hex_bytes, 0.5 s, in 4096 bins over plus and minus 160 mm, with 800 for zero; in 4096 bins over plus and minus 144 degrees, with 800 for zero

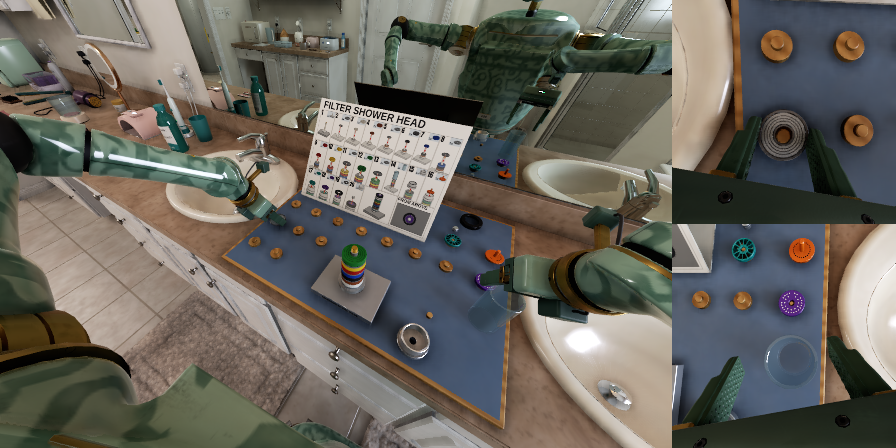R 305 348 197, 13 88 46, 96 0 -28, 80. L -176 459 485, 35 88 32, 70 -2 -72, 44. Base. Camera 493, 0 71 71, 100 0 0

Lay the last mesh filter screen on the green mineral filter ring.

8008008008008008004528828717087FD80080B9FE800800800
